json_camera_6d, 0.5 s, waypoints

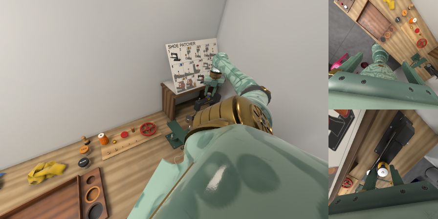R 301 -105 735, -2 75 66, 97 16 -16, 36. L -336 17 104, 0 74 67, 50 -58 64, 110. Base. Head -60 42. Camera 1449, 0 -74 -67
{"right": {"position": [0.301, -0.105, 0.735], "rotation": [0.225, -0.636, 0.738, 0.974, 0.160, -0.160], "gripper": 0.036}, "left": {"position": [-0.336, 0.017, 0.104], "rotation": [-0.866, -0.333, 0.372, 0.499, -0.579, 0.645], "gripper": 0.110}, "base": [0.000, 0.000, 0.000], "head": [-1.047, 0.732]}

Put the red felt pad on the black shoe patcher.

{"right": {"position": [0.309, -0.091, 0.676], "rotation": [0.204, -0.643, 0.738, 0.979, 0.149, -0.140], "gripper": 0.062}, "left": {"position": [-0.336, 0.017, 0.104], "rotation": [-0.866, -0.333, 0.372, 0.500, -0.579, 0.645], "gripper": 0.110}, "base": [0.000, 0.000, 0.000], "head": [-1.047, 0.732]}
